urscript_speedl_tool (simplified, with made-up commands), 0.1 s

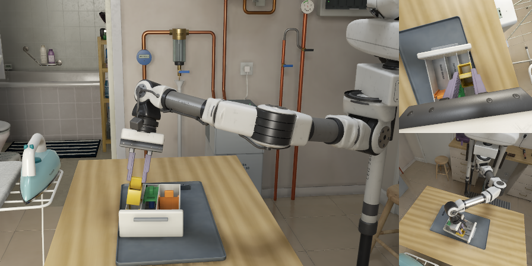R -159 471 1193, -13 92 -36, -99 -15 -3, 27. Camera 604, 0 28 96, 100 -1 0

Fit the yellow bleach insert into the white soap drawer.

speedl(in_tool([0.000, -0.007, 0.022, 0.00, 0.00, 0.00]), a=5)
rq_move(203)
